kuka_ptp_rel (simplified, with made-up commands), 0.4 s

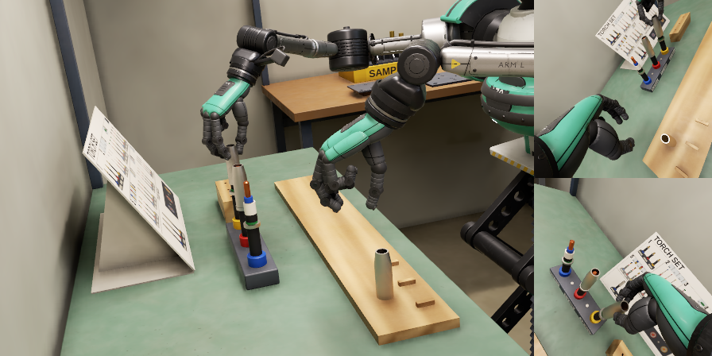R joints 93 30 -73 76 70 -70 23, 647 -87 177, -1 1 -100, 92 39 -1, 17, tips 15 30 124, 23 61 125, 6 62 125, -10 43 56, -22 42 51. L joints 125 74 -110 106 98 -58 1, 523 288 180, 0 1 -100, -87 50 1, 34, tips 15 -22 124, 24 -71 125, 6 -71 125, -10 -40 66, -21 -39 59. Torso joints 249. Base. Camera 774 1106 519, -15 -93 -32, -97 20 -12

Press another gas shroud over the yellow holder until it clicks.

R: PTP_REL {A1 -1.20, A2 -1.20, A3 2.37, A4 -7.27, A5 12.76, A6 0.83, A7 -26.39}
R: GRIP(1.9)
L: PTP_REL {A1 0.05, A2 -0.02, A3 0.00, A4 0.13, A5 -0.11, A6 -0.03, A7 0.18}
L: GRIP(34.1)
